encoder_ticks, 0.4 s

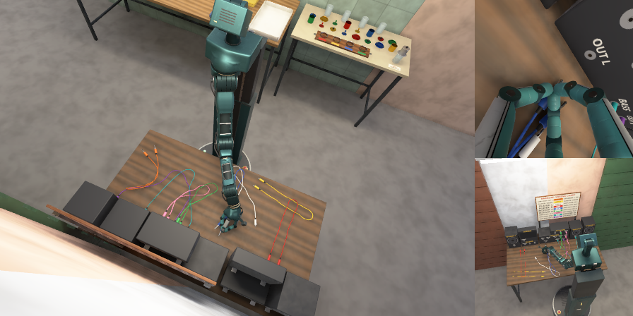R joints -31 21 72 16 -56 80, 582 261 26, 71 -9 -70, 24 -90 36, 0, tips 0 -11 150, 8 4 151, -5 3 149. Torso joints 687. Base. Camera 869 305 1374, -47 -10 -88, -39 91 11
1690,2285,2869,2235,1410,2956,0,0,-11,150,8,4,151,-5,3,149,687,0,0,2048

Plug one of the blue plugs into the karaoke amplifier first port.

1671,2299,2841,2225,1426,2974,2,0,-12,152,9,5,150,-9,5,150,687,0,0,2048
